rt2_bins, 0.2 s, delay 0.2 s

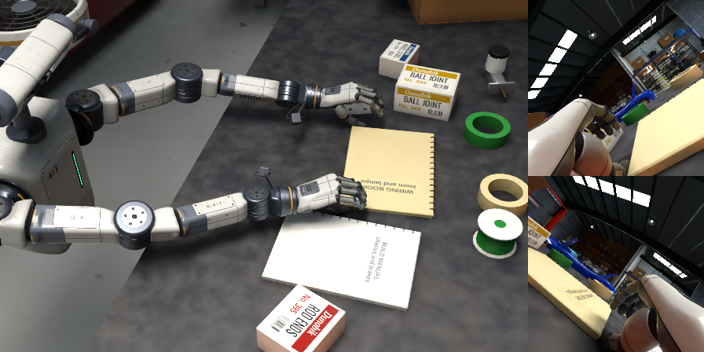R 706 171 30, 68 32 -65, 59 28 76, 31, tips 15 24 124, 21 70 125, 4 70 125, -12 71 122, -28 73 109. L 692 482 35, 75 11 -65, -65 -9 -76, 46, tips 14 -17 124, 21 -78 125, 4 -77 125, -13 -78 121, -27 -80 109. Camera 859 -894 1066, -24 71 -67, 96 29 -3

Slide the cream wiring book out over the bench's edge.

0 124 128 129 128 128 128 158 128 128 128 128 128 128 128 128 128 128 128 128 128 128 128 122 127 129 128 128 128 123 128 128 128 128 128 128 128 128 128 128 128 128 128 128 128
